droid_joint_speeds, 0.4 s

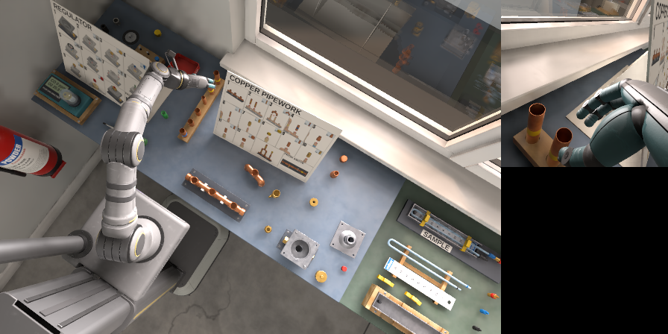R joints -24 55 4 70 122 -53 -39, 636 154 135, 40 13 -91, 32 -95 0, 37, tips 13 15 104, 18 64 105, 4 65 105. Torso joints 574. Base. Camera 278 -262 1176, 17 9 -98, 54 -84 2

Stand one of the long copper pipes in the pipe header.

[0.01, 0.10, -0.01, -0.06, -0.03, 0.04, 0.03, 0.52, 0.000, 0.000, 0.000, 0.000, 0.000, 0.000, 0.000, 0.000, 0.000, 0.000, 0.000, 0.000, 0.000]
